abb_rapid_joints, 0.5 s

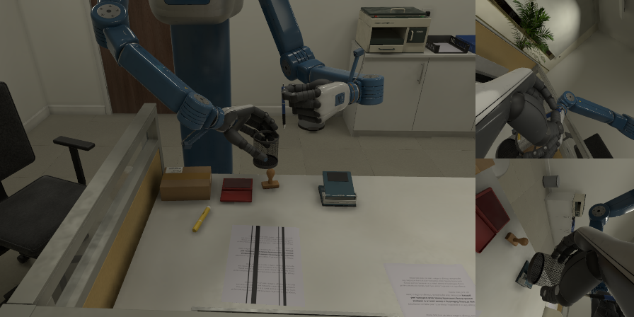R joints 64 -3 -99 45 -36 63 12, 666 304 957, 14 78 -61, -99 17 -1, 73, tips 22 20 177, 30 114 177, 6 113 178, -18 109 173, -39 111 155. L joints 16 21 20 77 102 -92 6, 672 350 1149, -26 -96 -5, -96 26 -3, 0, tips 24 -53 155, 26 -78 156, 9 -64 90, -14 -60 80, -32 -59 72. Torso joints 615. Camera 1732 282 1546, -86 -5 -51, -5 100 -2
T_ROB_R: MoveAbsJ [64.4,-3.3,-99.3,44.9,-36.3,62.6,11.7], vmax, fine, tool0;
T_ROB_R: g_MoveTo 72.7;
T_ROB_R: Set_thumb [21.8,19.5,176.5];
T_ROB_R: Set_index [30.1,114.1,177.5];
T_ROB_R: Set_middle [5.9,113.0,178.1];
T_ROB_R: Set_ring [-17.6,109.1,172.9];
T_ROB_R: Set_little [-39.2,111.0,155.4];
T_ROB_L: MoveAbsJ [15.8,21.2,20.3,77.0,102.5,-92.1,5.9], vmax, fine, tool0;
T_ROB_L: g_MoveTo 0.0;
T_ROB_L: Set_thumb [24.4,-52.6,155.2];
T_ROB_L: Set_index [26.2,-77.7,155.9];
T_ROB_L: Set_middle [9.4,-63.9,89.9];
T_ROB_L: Set_ring [-14.3,-60.4,80.0];
T_ROB_L: Set_little [-31.6,-59.2,72.5];
Set_torso [614.8];

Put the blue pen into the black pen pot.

T_ROB_R: MoveAbsJ [63.6,-5.4,-97.2,40.3,-40.2,72.2,8.6], vmax, fine, tool0;
T_ROB_R: g_MoveTo 58.0;
T_ROB_R: Set_thumb [20.8,32.5,175.5];
T_ROB_R: Set_index [29.9,106.4,176.8];
T_ROB_R: Set_middle [5.9,108.6,176.8];
T_ROB_R: Set_ring [-17.6,107.1,171.9];
T_ROB_R: Set_little [-39.2,110.8,155.4];
T_ROB_L: MoveAbsJ [13.7,16.4,20.5,78.2,105.6,-92.0,6.6], vmax, fine, tool0;
T_ROB_L: Set_thumb [25.5,-61.4,150.9];
T_ROB_L: Set_index [27.3,-72.5,153.2];
T_ROB_L: Set_ring [-14.1,-60.6,80.5];
T_ROB_L: Set_little [-31.1,-59.2,72.3];
